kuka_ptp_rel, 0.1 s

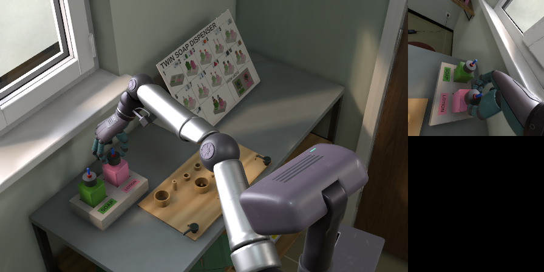R joints 46 68 42 30 -2 82 -80, 662 -287 142, 0 0 -100, 62 78 0, 39, tips 15 19 124, 24 73 125, 7 74 125, -10 40 66, -22 39 59. Torso joints 609. Base. Camera -155 716 1354, 34 -66 -67, -89 -45 -1

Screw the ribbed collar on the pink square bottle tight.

GRIP(30.7)
SET_index({index_x 0.0, index_y -2.3, index_z 0.0})
SET_middle({middle_x 0.0, middle_y -1.2, middle_z 0.0})
